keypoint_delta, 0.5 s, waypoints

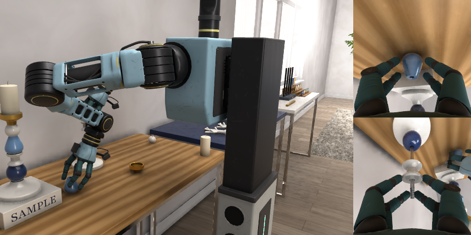R -362 284 1170, -55 79 -28, 44 0 -90, 37, tips 19 -26 131, 19 27 131, -19 11 127, -19 -11 127. L -337 448 950, -38 88 -28, 59 0 -80, 48, tips 19 33 131, 19 -32 131, -19 -32 131, -19 32 131. Base. Camera 485, 1 23 97, 100 -3 0

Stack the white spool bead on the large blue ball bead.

R501563500506500486493500512t500510498i500484496m500499500r500501500 L498514497502500497497499505t500502500i500497500m500496500r500502499 B500500500
